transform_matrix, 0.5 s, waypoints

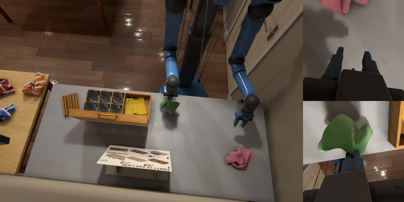R 395 -188 985, 0 0 -100, -1 -100 0, 4. L 541 277 972, 35 0 -94, -1 -100 -1, 41. Base. Camera 965 -260 2255, -39 -4 -92, -9 100 0
right matrix: 1.000 -0.008 -0.003 0.395 -0.008 -1.000 -0.001 -0.188 -0.003 0.001 -1.000 0.985; gripper: 0.004
left matrix: 0.937 -0.008 0.351 0.541 -0.010 -1.000 0.003 0.277 0.350 -0.006 -0.937 0.972; gripper: 0.041
base: 0.000 0.000 0.000

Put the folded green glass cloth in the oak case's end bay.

right matrix: 1.000 -0.007 -0.004 0.393 -0.007 -1.000 0.002 -0.382 -0.004 -0.002 -1.000 0.946; gripper: 0.000
